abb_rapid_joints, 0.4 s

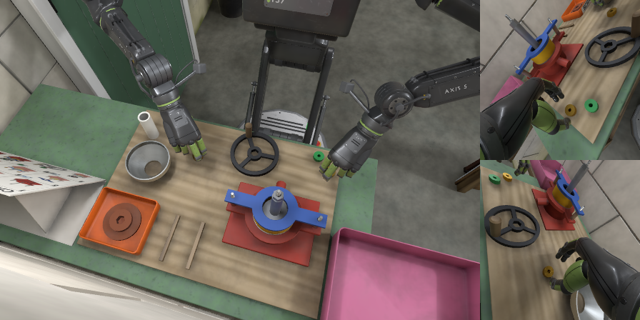R joints 54 64 -72 120 63 -48 13, 422 -188 79, 0 1 -100, 71 70 1, 44, tips 15 17 124, 24 76 125, 6 76 125, -10 40 66, -22 39 60. L joints 81 67 -111 131 35 -45 56, 378 185 65, 0 0 -100, -86 51 0, 44, tips 15 -17 124, 24 -76 125, 6 -76 125, -10 -40 66, -22 -39 59. Torso joints 454. Base. Camera 778 65 787, -43 -15 -89, -27 96 -3
T_ROB_R: MoveAbsJ [54.0,64.5,-71.7,119.8,62.6,-47.9,12.5], vmax, fine, tool0;
T_ROB_R: g_MoveTo 43.8;
T_ROB_R: Set_thumb [14.6,17.2,124.2];
T_ROB_R: Set_index [23.9,75.7,125.3];
T_ROB_R: Set_middle [6.5,76.3,125.2];
T_ROB_R: Set_ring [-9.8,40.1,65.8];
T_ROB_R: Set_little [-21.7,39.1,59.8];
T_ROB_L: MoveAbsJ [81.0,66.6,-111.0,131.4,35.0,-45.0,56.2], vmax, fine, tool0;
T_ROB_L: g_MoveTo 43.9;
T_ROB_L: Set_thumb [15.3,-17.3,124.2];
T_ROB_L: Set_index [23.7,-75.9,125.1];
T_ROB_L: Set_middle [6.1,-76.5,125.1];
T_ROB_L: Set_ring [-9.7,-40.3,66.0];
T_ROB_L: Set_little [-21.6,-39.2,59.0];
Set_torso [454.4];
Set_base [0.0,0.0,0.0];

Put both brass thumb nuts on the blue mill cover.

T_ROB_R: MoveAbsJ [52.9,64.0,-72.1,119.0,61.2,-46.8,12.7], vmax, fine, tool0;
T_ROB_R: Set_thumb [14.7,16.7,124.2];
T_ROB_R: Set_middle [6.4,76.5,125.3];
T_ROB_R: Set_ring [-9.8,40.1,65.0];
T_ROB_R: Set_little [-21.4,39.1,59.1];
T_ROB_L: MoveAbsJ [81.1,66.6,-111.0,131.5,34.9,-45.0,56.3], vmax, fine, tool0;
T_ROB_L: g_MoveTo 44.0;
T_ROB_L: Set_thumb [15.4,-17.0,124.2];
T_ROB_L: Set_index [23.7,-76.0,125.1];
T_ROB_L: Set_middle [6.0,-76.9,125.1];
T_ROB_L: Set_ring [-9.7,-40.3,66.1];
T_ROB_L: Set_little [-21.4,-39.2,59.1];
Set_base [-0.1,-0.1,0.0];
